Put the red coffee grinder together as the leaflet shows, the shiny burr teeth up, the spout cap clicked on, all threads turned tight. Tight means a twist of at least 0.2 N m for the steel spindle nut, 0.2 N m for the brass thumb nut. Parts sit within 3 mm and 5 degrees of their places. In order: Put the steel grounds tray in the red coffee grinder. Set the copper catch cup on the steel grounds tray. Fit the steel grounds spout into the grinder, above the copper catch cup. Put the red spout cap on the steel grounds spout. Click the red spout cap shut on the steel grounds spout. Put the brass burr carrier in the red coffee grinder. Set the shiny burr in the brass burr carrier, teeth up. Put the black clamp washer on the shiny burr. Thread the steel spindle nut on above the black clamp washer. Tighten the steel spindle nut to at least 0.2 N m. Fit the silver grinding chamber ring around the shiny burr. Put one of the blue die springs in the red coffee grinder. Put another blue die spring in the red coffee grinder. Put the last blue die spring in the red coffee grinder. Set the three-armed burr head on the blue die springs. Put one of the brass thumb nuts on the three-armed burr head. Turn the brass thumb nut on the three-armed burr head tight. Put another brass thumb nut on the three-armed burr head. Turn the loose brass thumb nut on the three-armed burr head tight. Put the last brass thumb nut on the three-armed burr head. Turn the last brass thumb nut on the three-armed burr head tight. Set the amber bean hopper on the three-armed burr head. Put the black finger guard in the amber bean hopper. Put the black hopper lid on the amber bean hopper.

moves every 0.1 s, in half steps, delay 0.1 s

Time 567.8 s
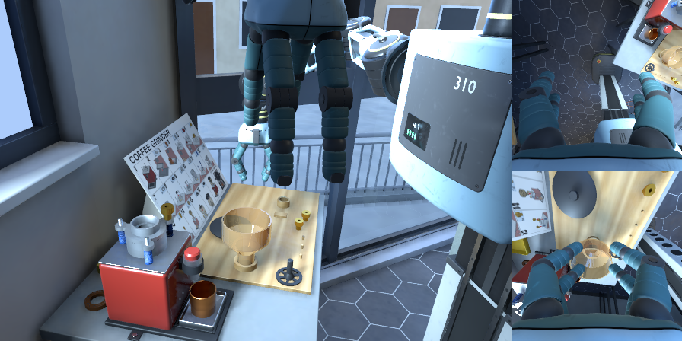C524 R505599464501599489599500510037t519473631i519526631m481527631r481474631e566518504 L508525327500600500482500598112t519566631i519434631m481434631r481566631e561483273

R600568572502382500500
R599570570502382500500
R599574568502382500500e523478491
R597576567500382500500e519484494
R597578567500382500500
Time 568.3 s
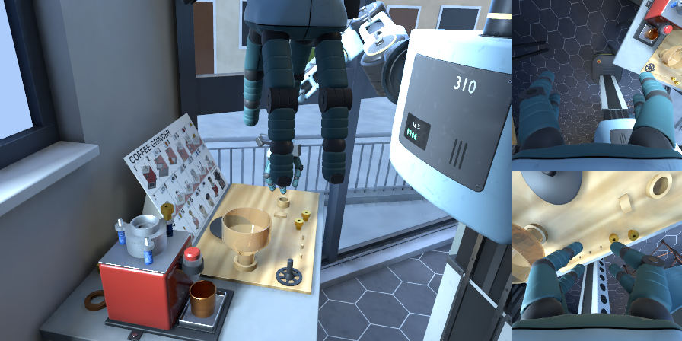C524 R525614480509599494557500582037t519473631i519526631m481527631r481474631e576510503 L508525327500600500482500598112t519566631i519434631m481434631r481566631e561483273

R597578567500382500500
R594578565502384500500
R587576558502392500500
R565568542502416500500
R544558526500442500500
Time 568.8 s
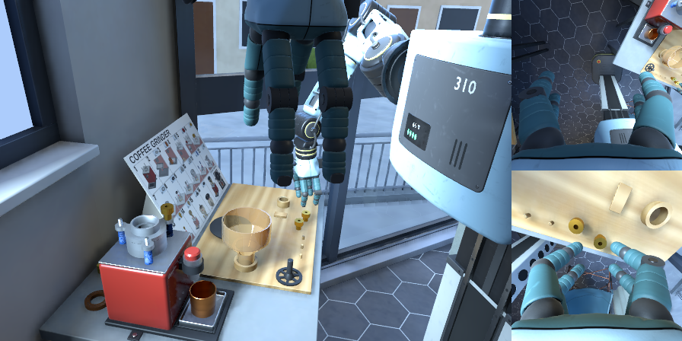C524 R544631494511599502478500597037t519473631i519526631m481527631r481474631e575509502 L508525327500600500482500598112t519566631i519434631m481434631r481566631e561484273

R523536512500470500500
R511518504
hold
hold
hold
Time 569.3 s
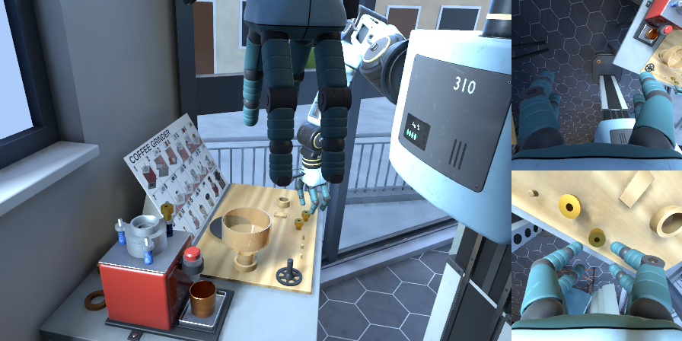C524 R548637496510599504460500591037t519473631i519526631m481527631r481474631e571512503 L508525327500600500482500598112t519566631i519434631m481434631r481566631e561484273

hold
hold
hold
R500500500
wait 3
R502512498
R500526498
R500536498
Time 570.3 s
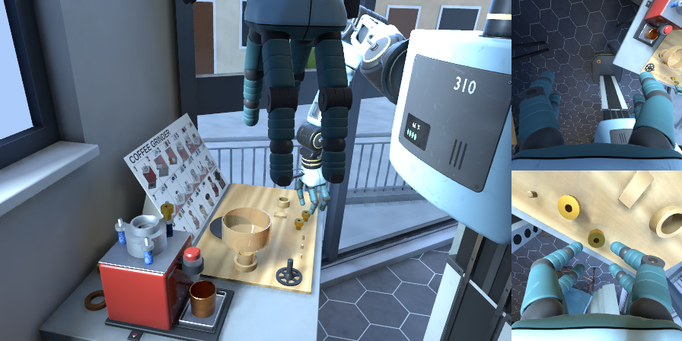C524 R548638496510599504460500592037t519473631i519526631m481527631r481474631e570513503 L508525327500600500482500598112t519566631i519434631m481434631r481566631e561484273

R500534498500500502500
R502524498
hold
hold
Rt500506500i500494500m500494500r500506500
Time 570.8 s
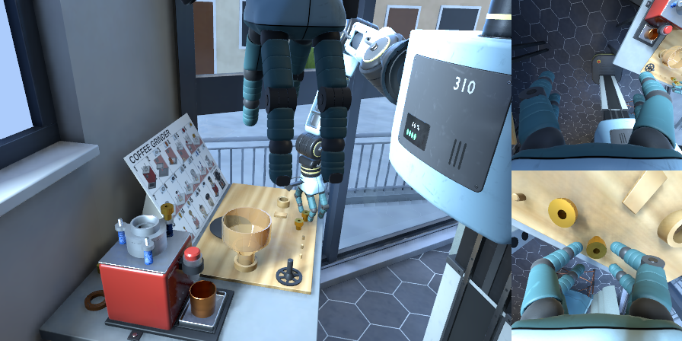C524 R548644496510599504460500592037t519473631i519526631m481527631r481474631e566518504 L508525327500600500482500598112t519566631i519434631m481434631r481566631e561484273

Rt500503500i500498500m500498500r500502500
Rt500505499i500493499m500492499r500507499
Rt500505500i500495500m500495500r500505500
Rm500495500
Rt500504500i500496500m500496500r500504500
